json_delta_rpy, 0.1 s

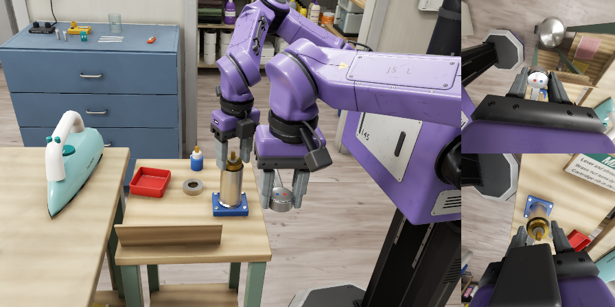R 450 -57 141, 0 0 -100, 94 35 0, 52. L 431 191 229, 0 0 -100, 99 -13 0, 41. Base. Camera 631 648 623, -20 -82 -54, -98 21 5

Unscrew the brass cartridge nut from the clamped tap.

{"right": {"position": {"x": 0.4, "y": -0.3, "z": 0.4}, "rotation": {"roll": 0.0, "pitch": 0.0, "yaw": -12.9}}, "left": {"grip": 0.33}}
